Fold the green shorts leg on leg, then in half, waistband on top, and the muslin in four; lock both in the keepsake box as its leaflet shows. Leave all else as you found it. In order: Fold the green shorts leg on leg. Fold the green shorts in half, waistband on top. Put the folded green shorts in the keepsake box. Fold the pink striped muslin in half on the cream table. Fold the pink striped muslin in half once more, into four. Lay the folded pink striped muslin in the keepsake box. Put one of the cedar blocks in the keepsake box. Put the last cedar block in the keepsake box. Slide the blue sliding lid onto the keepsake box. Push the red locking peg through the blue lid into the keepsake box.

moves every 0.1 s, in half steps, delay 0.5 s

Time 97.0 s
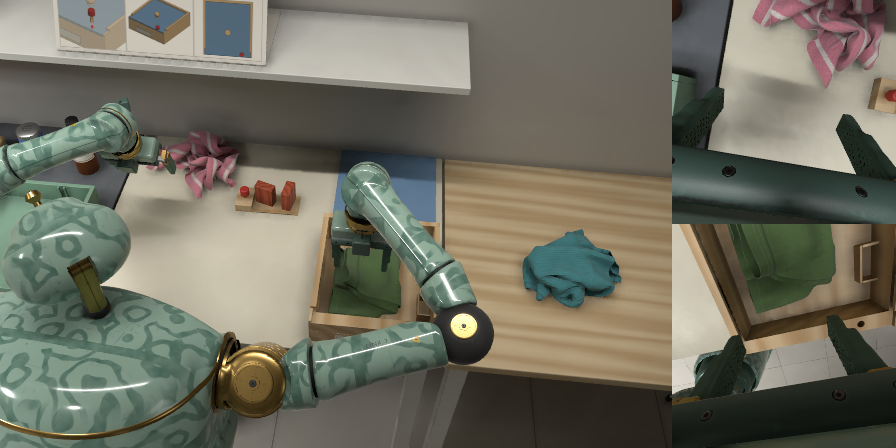C550 R511761445500600500599500489080e547719382 L396765514505591542599499489110e328734467

L521544538494500501500
L523546539494500501489
L524544541492500501500
L524544541492500501494
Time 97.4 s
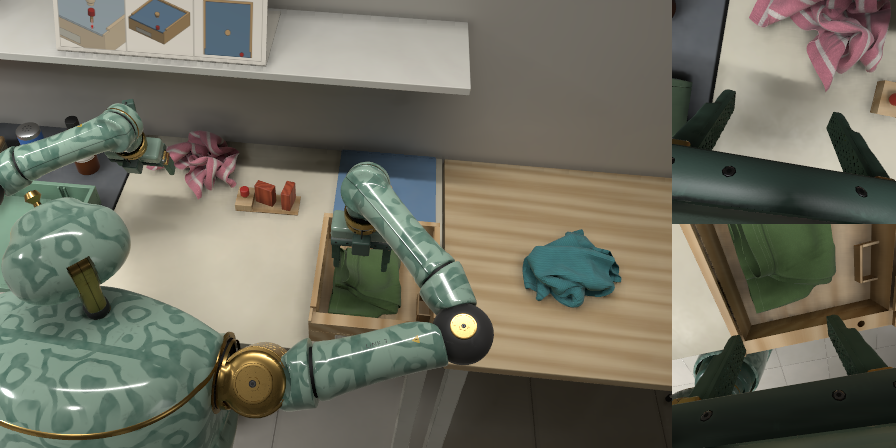C550 R511761445500600500599500489080e547719382 L397769517504592540599500489090e330736468

L524540541492500501500
L521536540492500501495
L521530536492500501500
L518526532494500501500
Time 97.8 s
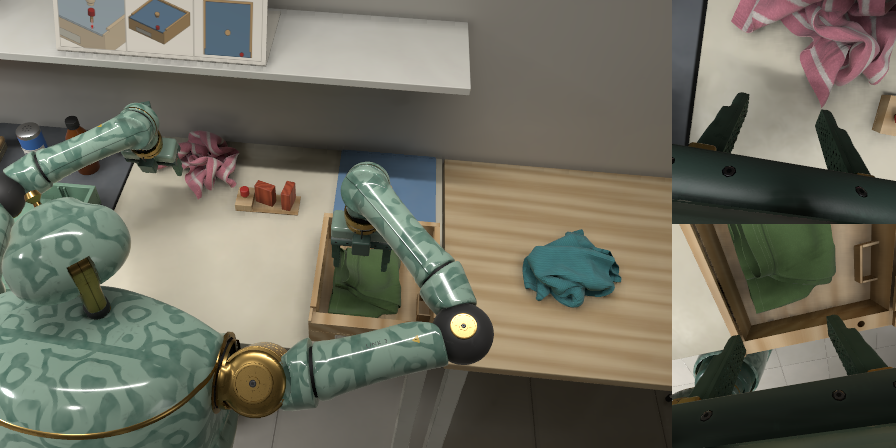C550 R511761445500600500599500489080e547719382 L402779525503594535599500489066e338741469

L511514519
L503504506500500500500
hold
hold
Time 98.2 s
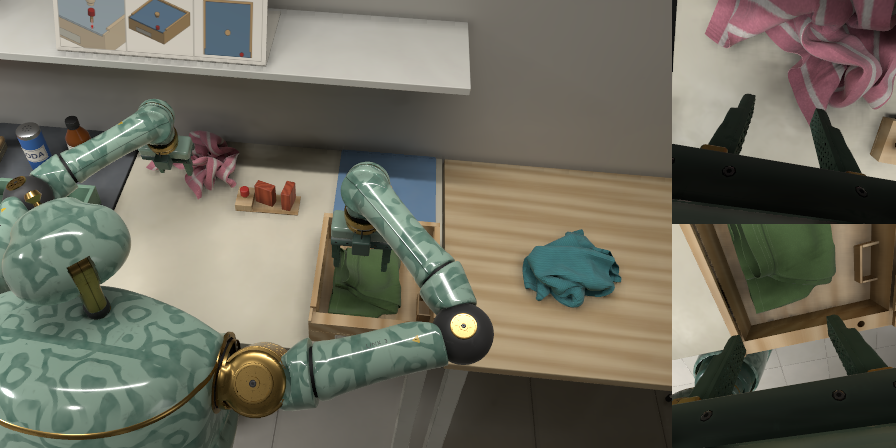C550 R511761445500600500599500489080e547719382 L406787534502596528599501489055e351744470

L478492505500494498500
L455486510499486496500
L439486514499482494500
L434490517499480494500
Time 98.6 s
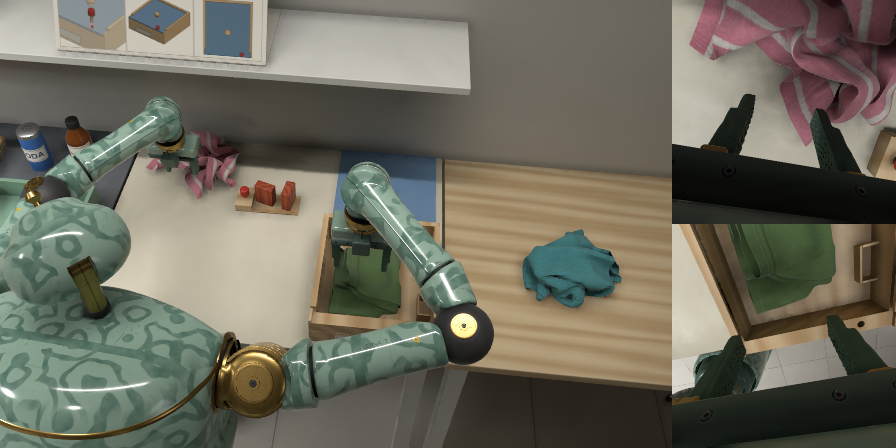C550 R511761445500600500599500489080e547719382 L408790537502597526599501489055e359744470

L434498521499480496500
L436504523499482496500
L440508522499484496500
L448510521501486496500
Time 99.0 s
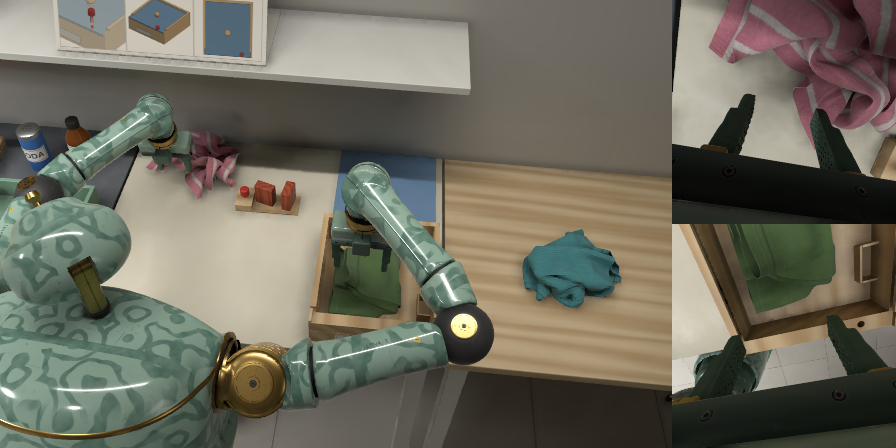C550 R511761445500600500599500489080e547719382 L402789539502597526600499496055e356744470

L473506512502492498500
L488502504
hold
hold
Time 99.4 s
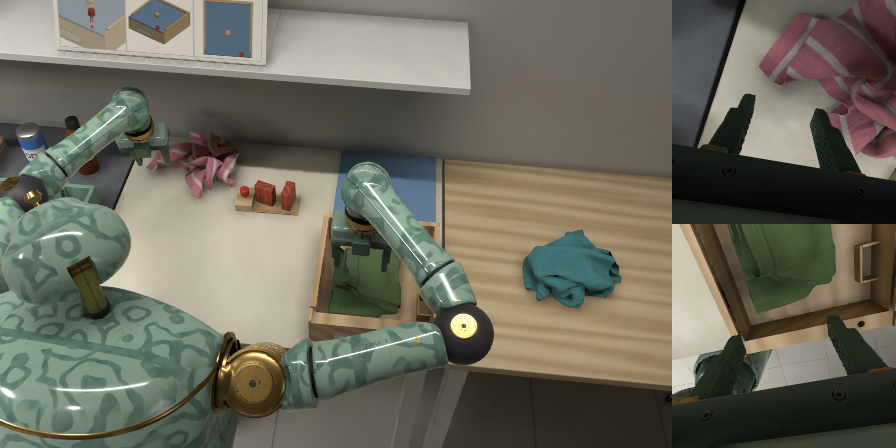C550 R511761445500600500599500489080e547719382 L389789543502597525599495509055e348744470

L497500504500504502497
L491500509498506502492
L491502511498508502500
L492504513499510504495
L492508513499512506500
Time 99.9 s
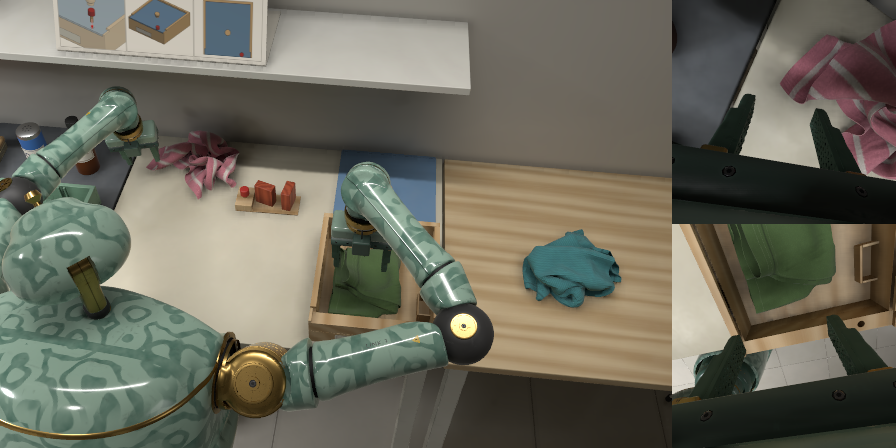C550 R511761445500600500599500489080e547719382 L383790546502597526599494514055e345745470

L494510513501514506495
L496514513501514504500
L497516510499512504500
L501522510
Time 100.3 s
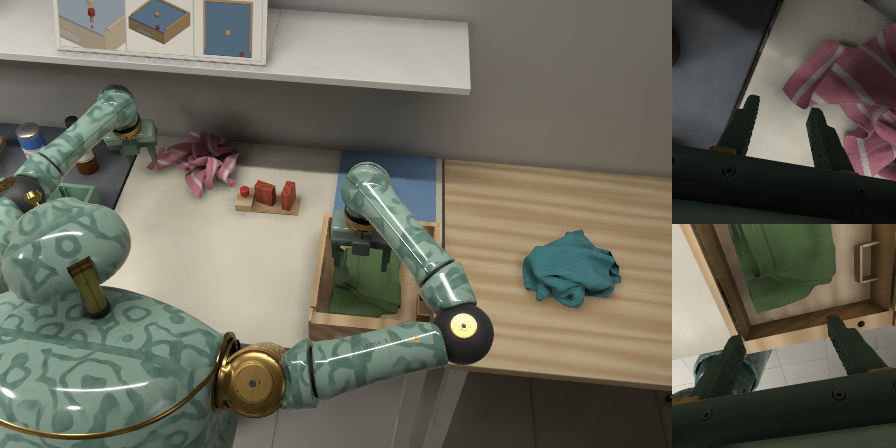C550 R511761445500600500599500489080e547719382 L382791547502597525599495511047e347744470

L505526507500502502500
L508526503
L510520499
L508512499
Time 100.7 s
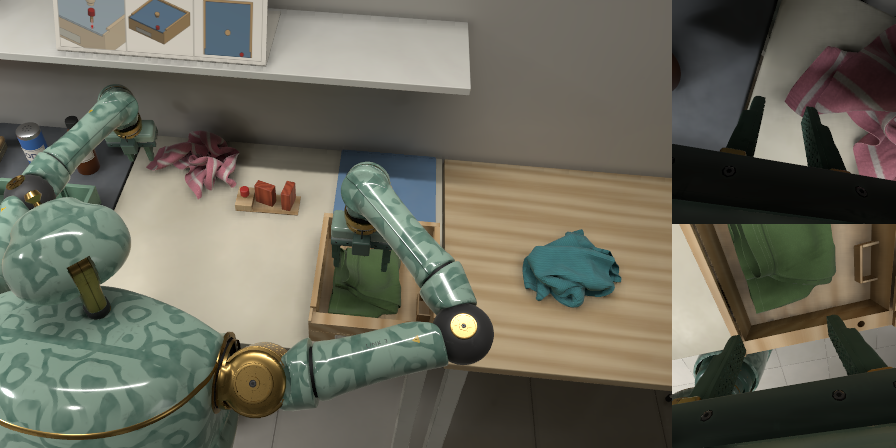C550 R511761445500600500599500489080e547719382 L381793550501597525600499501037e353743470

hold
hold
hold
L500502498
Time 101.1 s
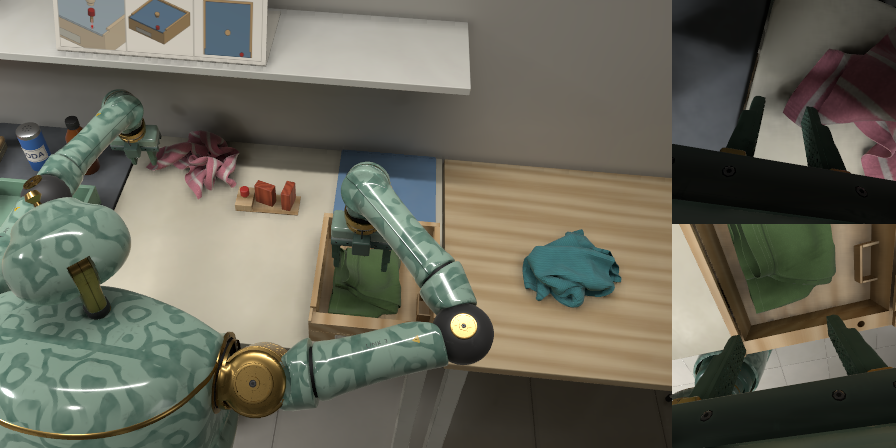C550 R511761445500600500599500489080e547719382 L382798552500597524600500498037e361743470

L500506498
hold
hold
hold
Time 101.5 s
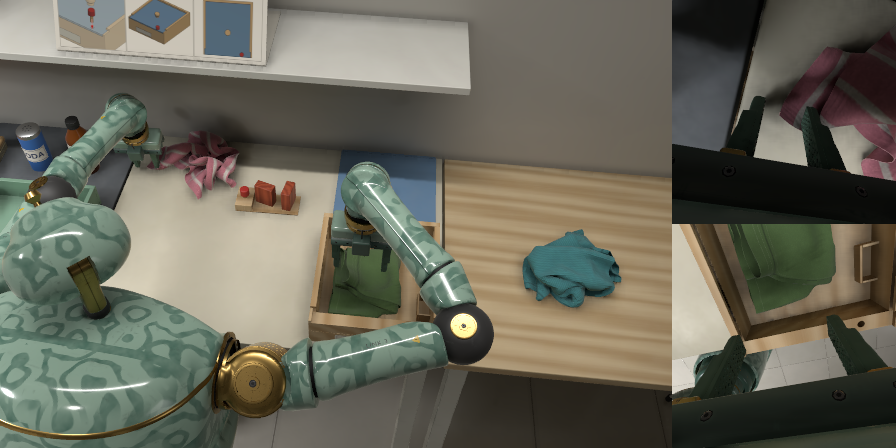C550 R511761445500600500599500489080e547719382 L383800552500597524600500498037e362743469

L500502500
L500504500
hold
L498500498
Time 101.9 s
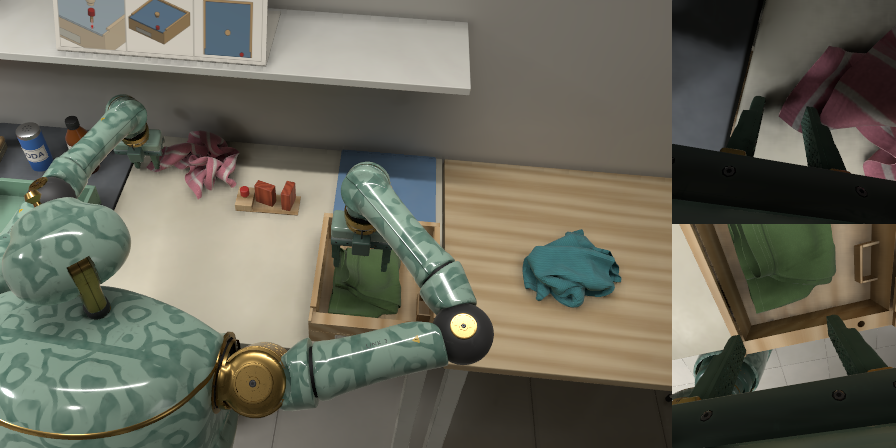C550 R511761445500600500599500489080e547719382 L383801552500597524600500498037e362744469

hold
hold
hold
L502502500500500500497
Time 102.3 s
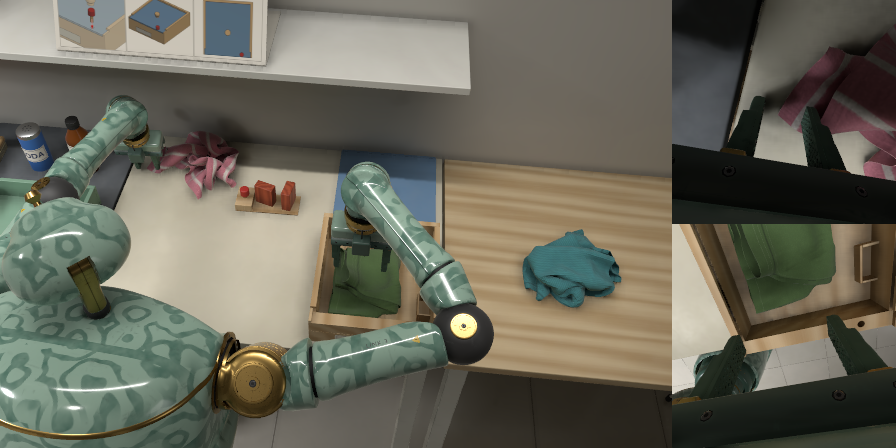C550 R511761445500600500599500489080e547719382 L383802552500597524600500498037e363744469

L502502500500500500493
L502502498
L502502498500500500497
hold
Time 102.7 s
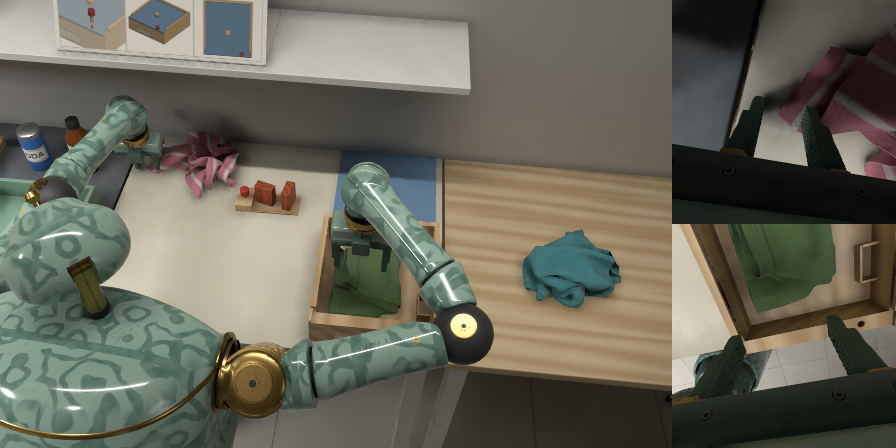C550 R511761445500600500599500489080e547719382 L383802552500597524600500498037e363744469

L502502500500500502496
hold
L502502500500500500496
hold
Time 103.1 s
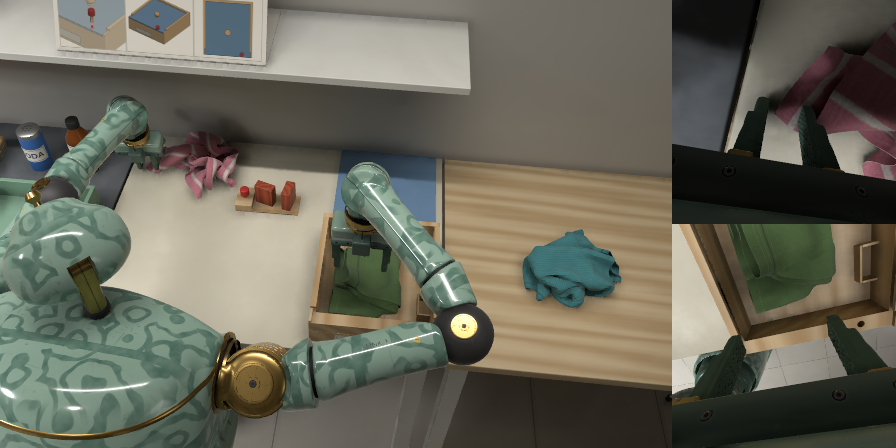C550 R511761445500600500599500489080e547719382 L383802552500597524600500498027e363744469

L502502498500500500497e512496498
L504502497e514496498
L504502499500500500496e510498499
L504502499e508500499
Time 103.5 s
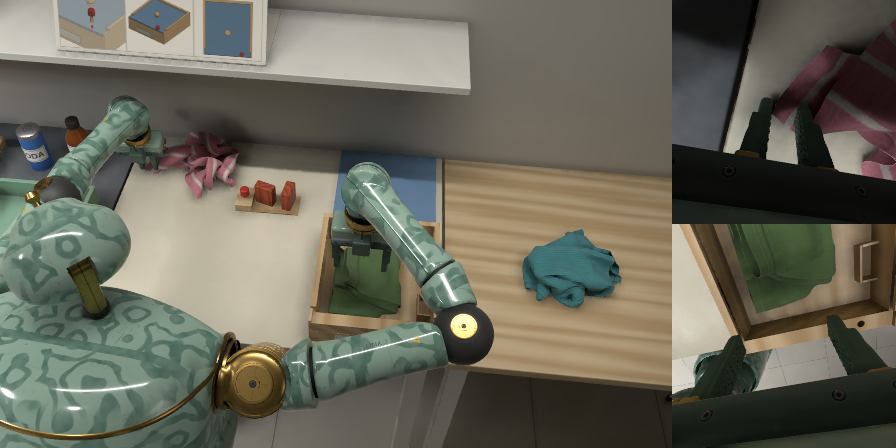C550 R511761445500600500599500489080e547719382 L384802552500597524600501498019e365743469

L504502499500500500494e510498499
L506502497500500500494e512498496
L508502497500500502495
hold
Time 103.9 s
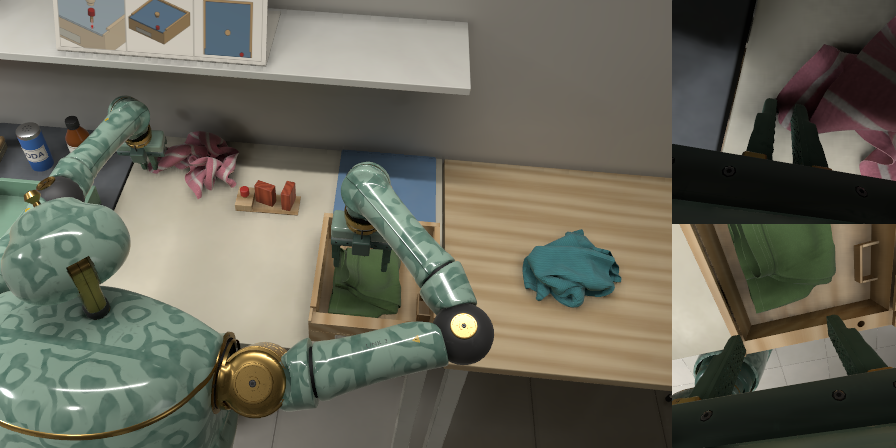C550 R511761445500600500599500489080e547719382 L384802552500597524600500498012e366743469

L502502500500500500500
hold
hold
L501502496e474512505
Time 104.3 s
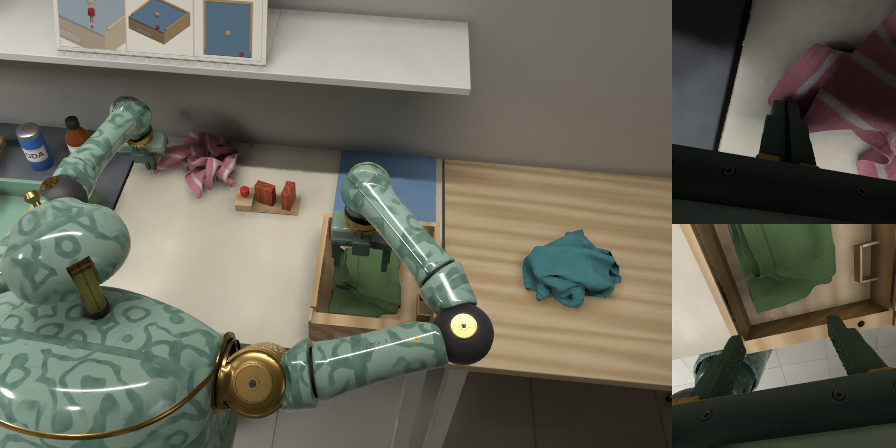C550 R511761445500600500599500489080e547719382 L385802552500597524600500498000e368742468

L503502490498498500500e452522506
L500502482496496499500
L499502478496496499500
L499502474496496501500
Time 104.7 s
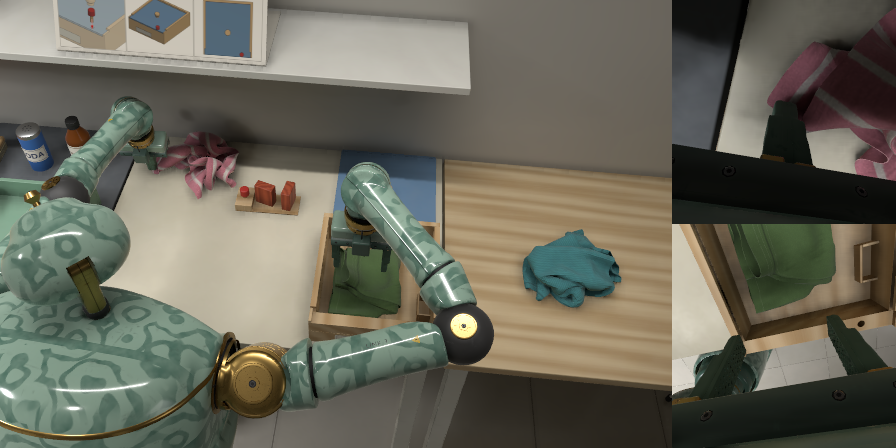C550 R511761445500600500599500489080e547719382 L386802552500597524600501498000e369742468

L498502470494496501500
L498502468494496499500
L498502466494494499500
L499504464494494499500
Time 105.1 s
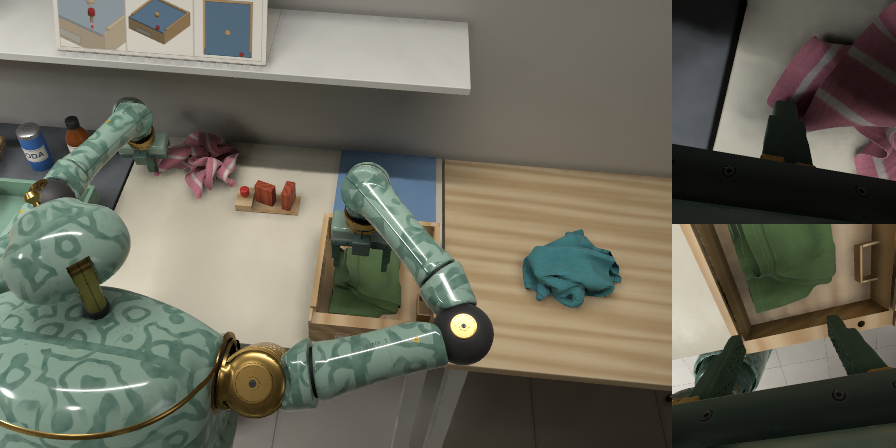C550 R511761445500600500599500489080e547719382 L386802549500597523600500500000e362745469

L499504462492494499500
L499504460492494499500
L499504460492494501500
L498504458492492501500
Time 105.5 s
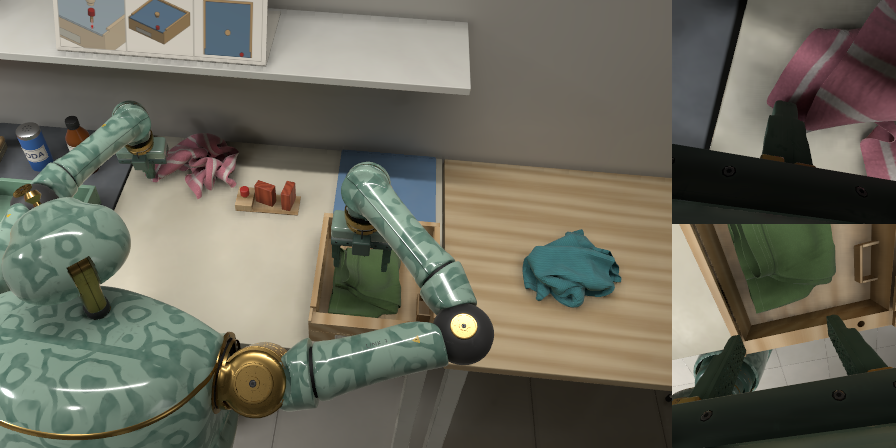C550 R511761445500600500599500489080e547719382 L386802543499598519600500503000e353749469

L498504458492492499500
L498504456492494499500
L498504456492494499500
L498504458492492499500
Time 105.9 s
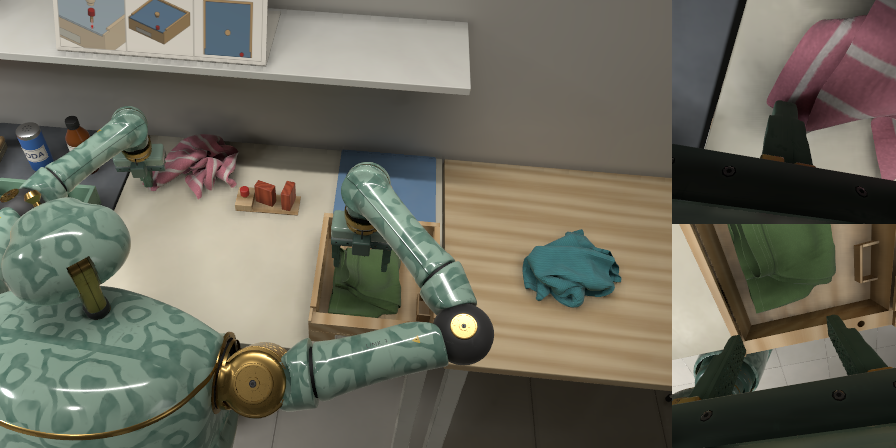C550 R511761445500600500599500489080e547719382 L386802536499599515600500507000e346751468

L498504458492492499500
L499504460492494499500
L499504462492494499500
L499504462492494499500
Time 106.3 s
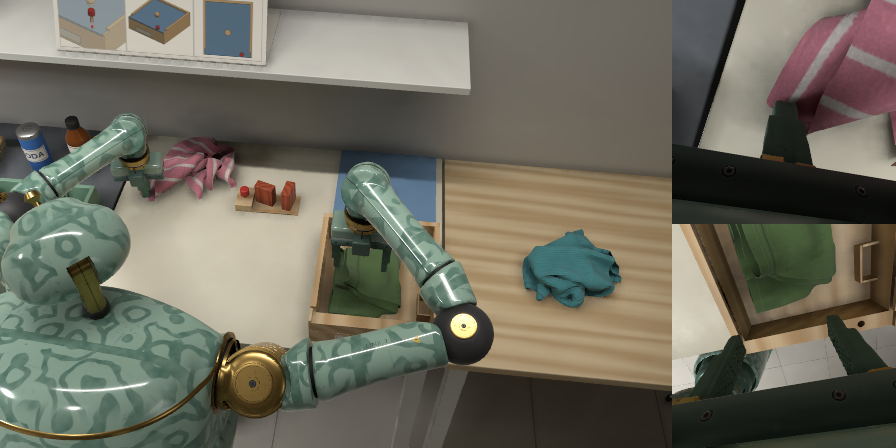C550 R511761445500600500599500489080e547719382 L386802527498599510599500512000e340753467

L499504464492494499500
L500504466
L500504468496496499500
L498504472498496500500
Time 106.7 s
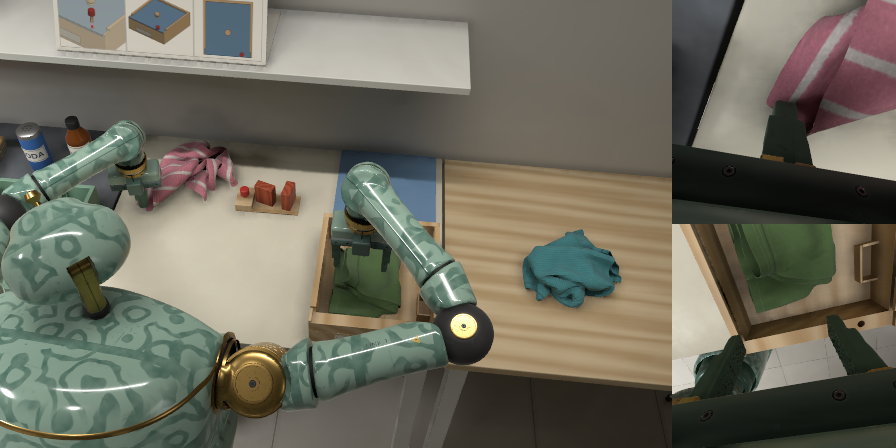C550 R511761445500600500599500489080e547719382 L386802519499600505599500517000e335754466

L499504476498496500500
L499504478
L500504482498496500500
L498504488
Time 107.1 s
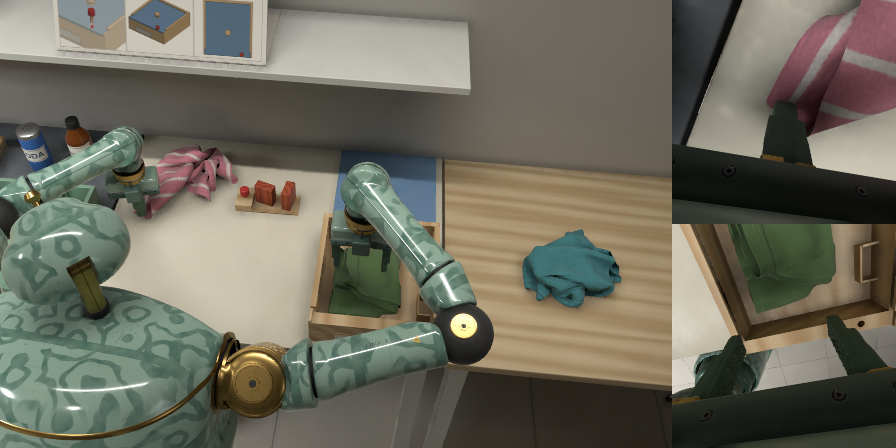C550 R511761445500600500599500489080e547719382 L386802512499600501598500521000e332754465

hold
hold
hold
L500502498502500488500
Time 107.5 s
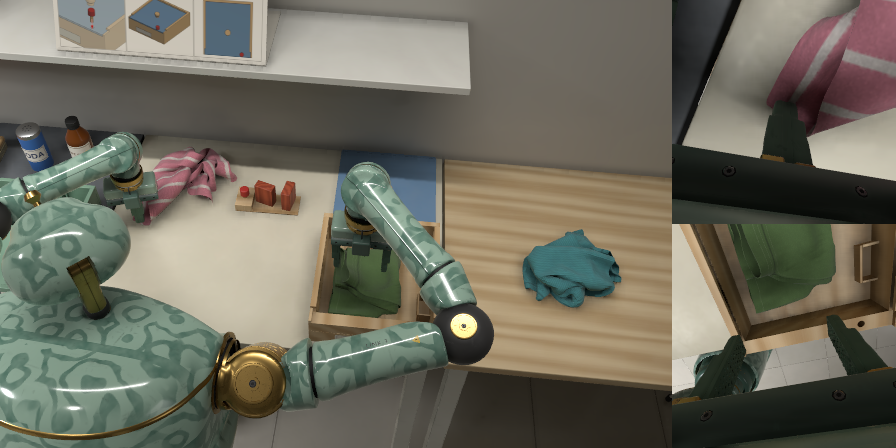C550 R511761445500600500599500489080e547719382 L386802507499600500597500523000e329753465

L502502498505502477513
L506500499505500475500
L510500501504500481509
L512500500502500488500
L510502501501500496507
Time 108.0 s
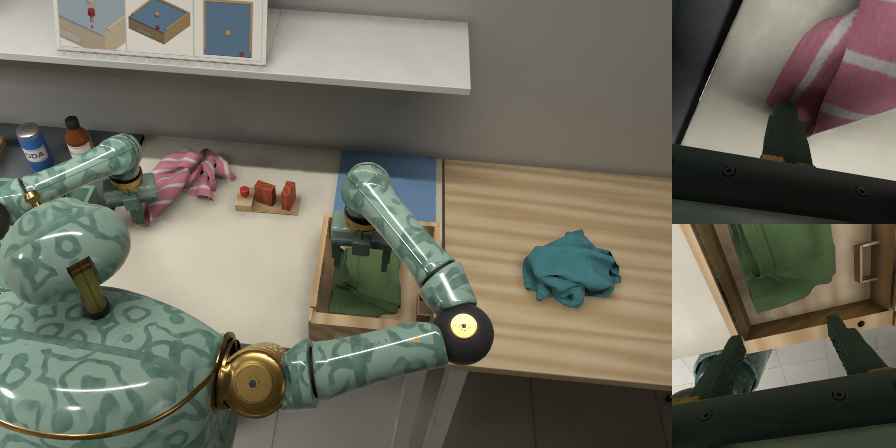C550 R511761445500600500599500489080e547719382 L386802507500600500597500524000e328753464

L508502501500500500500
L508502501498500502506
L510502501499500504500
L508504501499500504506
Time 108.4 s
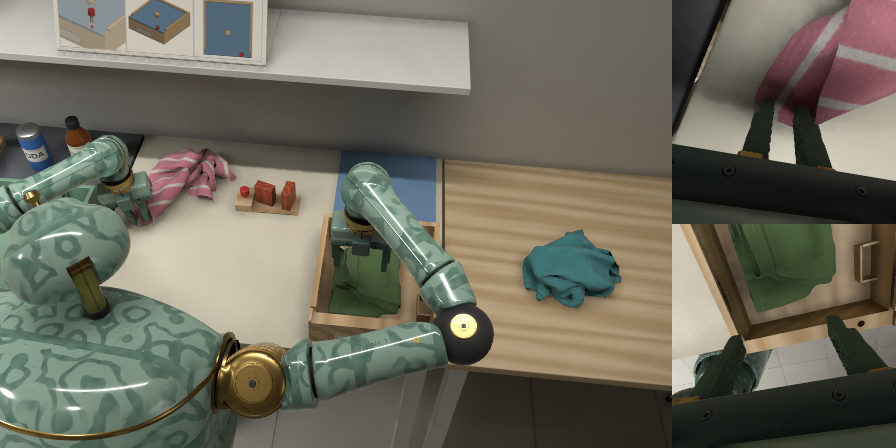C550 R511761445500600500599500489080e547719382 L387802507515599504596484524020e322757461

L508502501501500504500
L506504501499500504500
L504504501497500510500
L502506500496500515500
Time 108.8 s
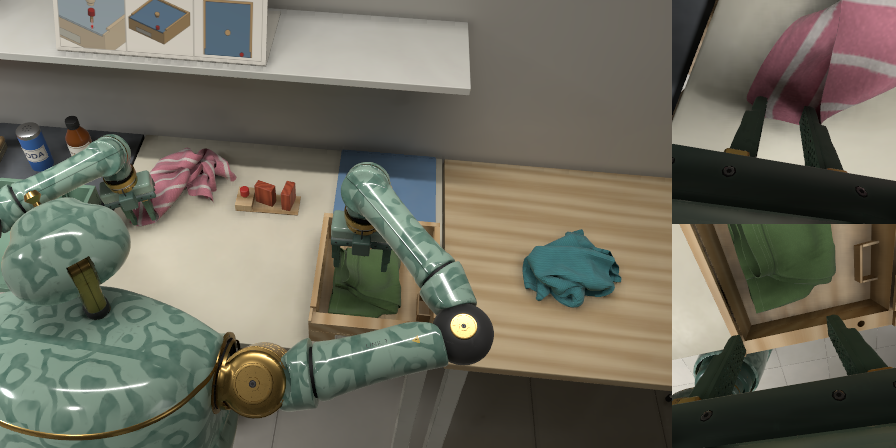C550 R511761445500600500599500489080e547719382 L389801507515599504596485524033e324757462

L502506500496500515500
L502504500498500512500
L502502500499500508500
L500502498
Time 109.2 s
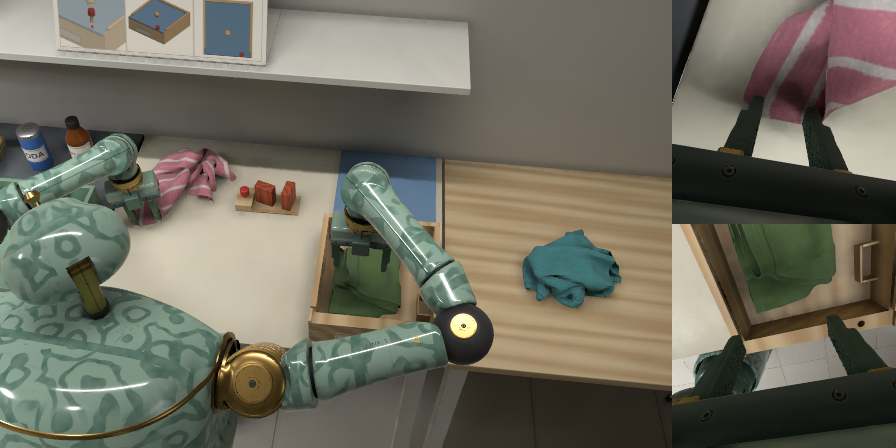C550 R511761445500600500599500489080e547719382 L390802508510599502596489524039e326756463

hold
hold
hold
L500502500500500500495
